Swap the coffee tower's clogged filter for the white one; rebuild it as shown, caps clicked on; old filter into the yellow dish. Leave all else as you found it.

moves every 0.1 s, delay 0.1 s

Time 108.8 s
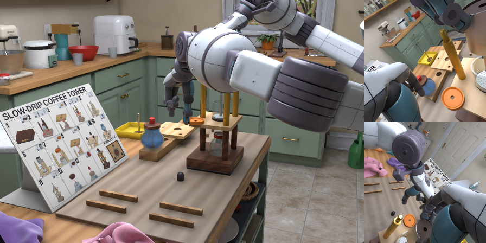C516 R533550572500600500403500474040t522527653i534588655m509588654e619530672 L498586556500600500552500414042t522485653i521399655m509446593e556538428

R497511502
R498512501
R500516500
R501519499
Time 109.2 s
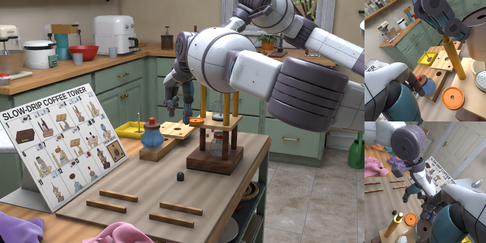C516 R532555573501600499403501474040t522527653i534588655m509588654e619533673 L498586556501600500552500414042t522485653i521399655m509446593e556538428

R501519499
R500517500
R500516500e500505502
R500518500e501505503
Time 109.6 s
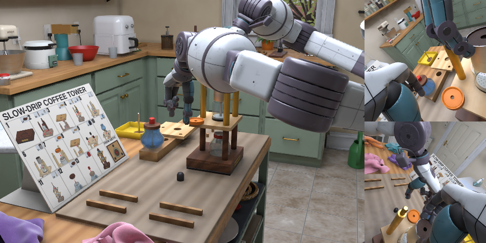C516 R532562573501600499403501475040t522527653i534588655m509588654e618537674 L498586556500600500552500414042t522485653i521399655m509446593e556538428

R500522500
R500525500
R500521500
R500514500
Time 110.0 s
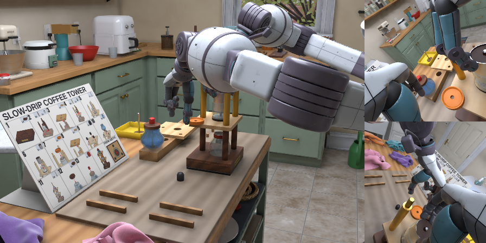C516 R532572573501600499403501474040t522527653i534588655m509588654e618542676 L498586556500600500552500414042t522485653i521399655m509446593e556538428

R500507500
hold
hold
hold
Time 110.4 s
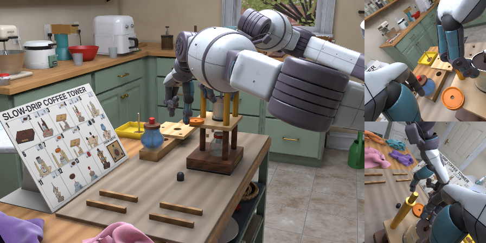C516 R532574573501600499403500474040t522527653i534587655m509587654e618543676 L498586556500600500552500414042t522485653i521399655m509446593e556538428

R500501500t500510499i499495499m500495499
R500500500t500503500i500498500m500498500
Rt500499500i500501500m500501500
R500499500
R500491500i500501500m500501500
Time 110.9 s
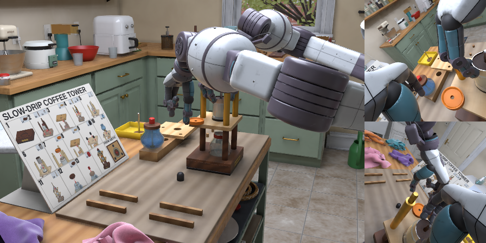C516 R532574573501600499403501474042t522525653i534588655m509588654e618542676 L498586556500600500552500414042t522485653i521399655m509446593e556538428

R500481500t500500499i500501500m500501500
R500467500t500498500i500503500m500503500e502481495
R500459500t500493500i500508500m500508500e502475492 L501500500
R500453500i500509500m500509501 L506500503
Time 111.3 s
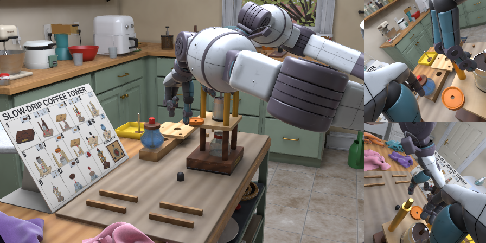C516 R532565573501600499403501474046t522524653i534591655m509590654e619536674 L498586556501600500552500414042t522485653i521399655m509446593e556538428

R501456503i500506500m500506500 L513500508e499501501
R505466515m500503500 L520500513500500501500
R509480529 L524501516
R509491531 L526504517
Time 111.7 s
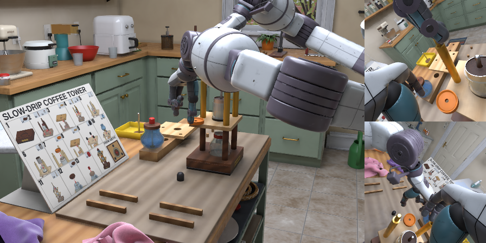C516 R533549576501600499403501474059t522518653i534598655m509598654e622531675 L504586560500600500552500414042t522485653i521399655m509446593e556537429

R507497524e514502513 L523509515
R503500511e508499506 L513513508
R500500503 L504514502
L501510499
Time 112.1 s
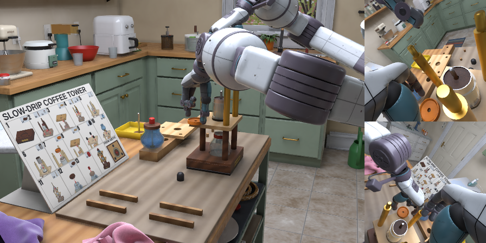C516 R536547585501600498403501475059t522518653i534598655m509598654e626531679 L512589565499600500552500414042t522485653i521399655m509446593e555536431

hold
hold
L500499501
hold
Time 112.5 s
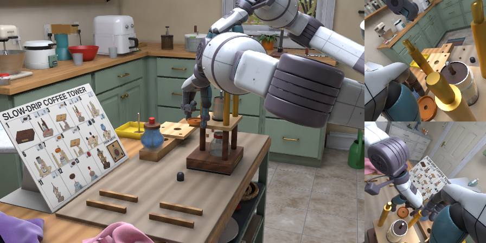C516 R535547585501600499403501474059t522518653i534598655m509598654e626531679 L512592565500600500552500414042t522485653i521399655m509446593e555537431

hold
Lt500495500i500503500
Lt499494500i500505500
Lt500494500
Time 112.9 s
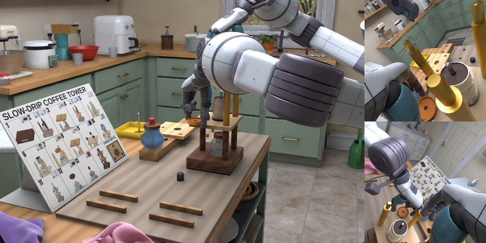C516 R535547585501600499403501474059t522518653i534598655m509598654e626531679 L512591565500600500552500414041t522484653i521399655m509446593e555537431

Lt500496500i500505500
Lt500497500i500505500
Lt500497500i501506500
Lt500497500i501506500
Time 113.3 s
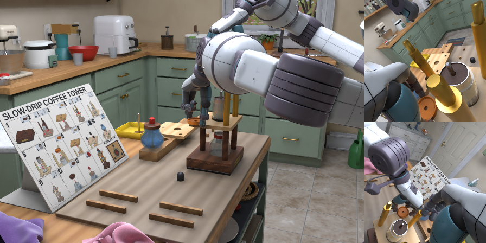C516 R535547585501600499403501474059t522518653i534598655m509598654e626531679 L512591565500600500552500414032t521478653i521406655m509446593e555537431

Lt501500500i500502500
Lt500496499i500504499m500500499
Lt501492499i501507499m500501496
Lt500491499i501509499
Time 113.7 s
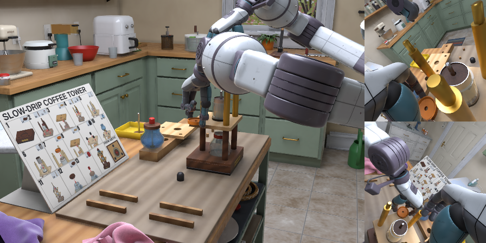C516 R535547585501600499403501474059t522518653i534598655m509598654e626531679 L512591565500600500552500414030t521478653i522408655m509446592e555537431

Lt500490499i501510499m500500496
Lm500500496
Lm500500496
Lm500500496
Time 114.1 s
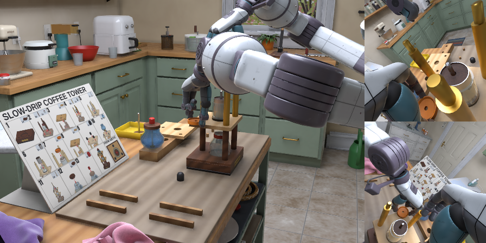C516 R535547585501600499403501474059t522518653i534598655m509598654e626531679 L512591565500600500552500414029t521477653i522409655m509446587e555537431

R500502504t500497500i500503500m500503500 L500496500
R500507511500502499500t500493500i500507500m500506500 L500489500t501490499m500500496
R498514521500505499500t500491500i500508500m500508500 L501479500
R494522531500507499500 L502469499m500500497
